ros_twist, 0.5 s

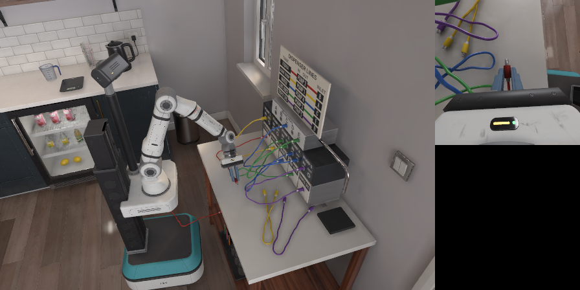R 495 -112 847, 10 -53 -85, -98 -18 -1, 15. Base. Camera 333 -1244 1997, 6 78 -63, 99 -12 -6

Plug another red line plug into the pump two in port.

twist: {linear: {x: -0.118, y: 0.113, z: 0.102}, angular: {x: 0.02, y: 0.00, z: 0.35}}
gripper: {position: 0.000}
cmd_vel: {linear: {x: 0.000, y: 0.000}, angular: {z: 0.000}}
